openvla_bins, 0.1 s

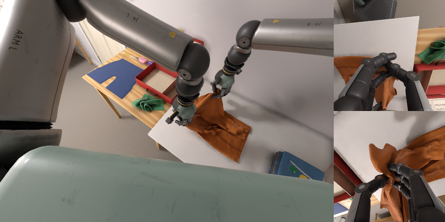R 274 -100 644, 0 51 86, 53 73 -43, 4, tips 0 -7 142, 23 5 143, 0 15 147, -23 8 144. L 65 36 529, 0 50 87, -70 -62 36, 0, tips 0 -2 140, 23 6 141, 0 -15 149, -23 6 142. Base. Camera 653, 0 -51 -86

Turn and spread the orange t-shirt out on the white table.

132 127 118 130 129 132 0 128 128 128 128 128 128 128 128 128 128 128 128 130 124 121 129 130 133 0 128 128 128 128 128 128 128 128 128 128 128 128 128 128 128
